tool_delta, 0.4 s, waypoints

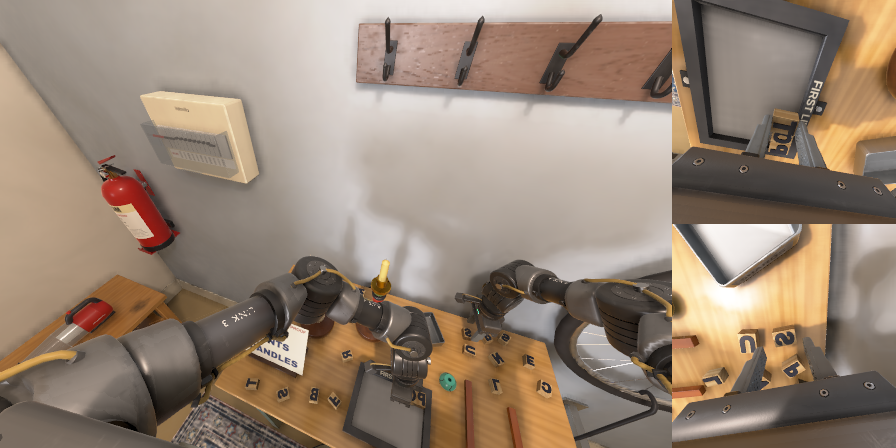R 461 769 355, 0 100 0, 23 0 97, 52. L 182 771 188, 10 99 -4, 36 0 93, 33. Base. Camera 822, 0 65 76, 100 0 0

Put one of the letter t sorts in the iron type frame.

R499500499 L501500511500500499467 B500500500
